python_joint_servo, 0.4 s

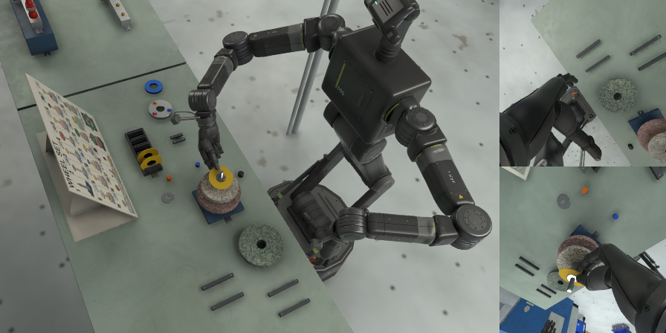R joints 64 32 -65 82 91 -73 128, 524 -39 1021, -2 94 -33, 6 -33 -94, 0, tips 14 41 124, 23 54 125, 6 53 126, -10 43 56, -22 42 51. L joints 84 78 -87 111 96 -78 124, 394 319 1046, 8 -76 -65, 0 -65 76, 96, tips 15 31 111, 21 -125 111, 4 -125 113, -13 -125 109, -30 -120 89. Torso joints 392. Base. Camera 965 696 2294, -35 -45 -82, -87 48 11
right.servo_j([1.124, 0.562, -1.133, 1.424, 1.587, -1.271, 2.234])
right.gripper.move(0.000)
right.move_thumb(0.014, 0.041, 0.124)
right.move_index(0.023, 0.054, 0.125)
right.move_middle(0.006, 0.053, 0.126)
right.move_ring(-0.010, 0.043, 0.056)
right.move_little(-0.022, 0.042, 0.051)
left.servo_j([1.470, 1.366, -1.522, 1.929, 1.681, -1.366, 2.173])
left.gripper.move(0.096)
left.move_thumb(0.015, 0.031, 0.111)
left.move_index(0.021, -0.125, 0.111)
left.move_middle(0.004, -0.125, 0.113)
left.move_ring(-0.013, -0.125, 0.109)
left.move_little(-0.030, -0.120, 0.089)
torso.move(0.392)
base.move(0.000, 0.000, 0.000)

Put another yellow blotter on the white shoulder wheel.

right.servo_j([1.183, 0.515, -1.209, 1.416, 1.486, -1.346, 2.319])
right.move_thumb(0.014, 0.050, 0.121)
right.move_index(0.023, 0.051, 0.124)
right.move_middle(0.006, 0.048, 0.123)
right.move_ring(-0.010, 0.043, 0.055)
right.move_little(-0.021, 0.042, 0.051)
